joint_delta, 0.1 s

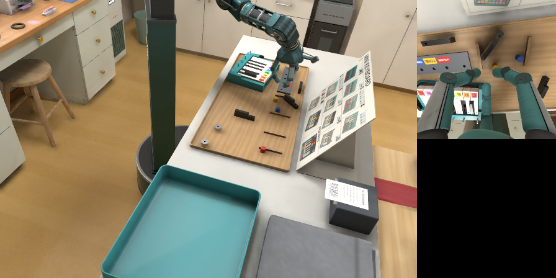R joints 57 11 79 40 -87 96, 342 -270 871, 0 1 -100, -89 -45 0, 27, tips 0 -22 153, 19 11 153, -19 11 152. Torso joints 827. Base. Camera -197 -1381 1575, 17 74 -65, 98 -17 7

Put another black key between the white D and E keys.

R490543416495585522499t500500500i500500500m501500499 B500500500
